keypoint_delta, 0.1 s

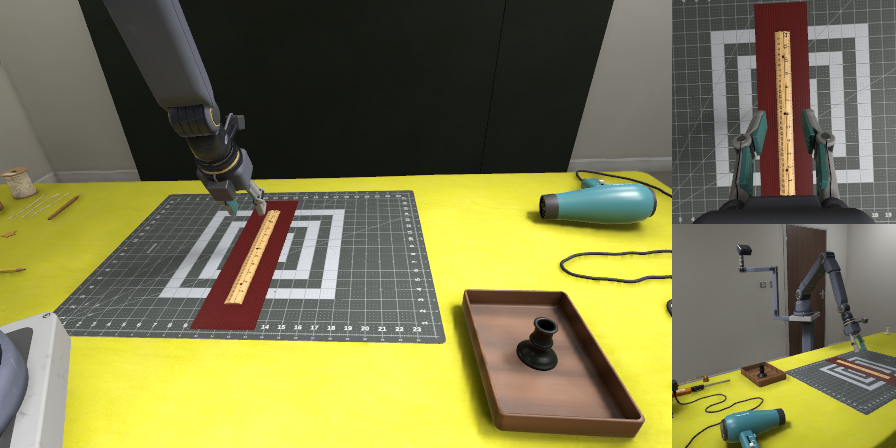R -182 321 614, 4 86 50, 100 0 -8, 41. Camera 1192, -3 51 86, 100 6 0

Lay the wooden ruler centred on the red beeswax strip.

R499478492500500500500500500
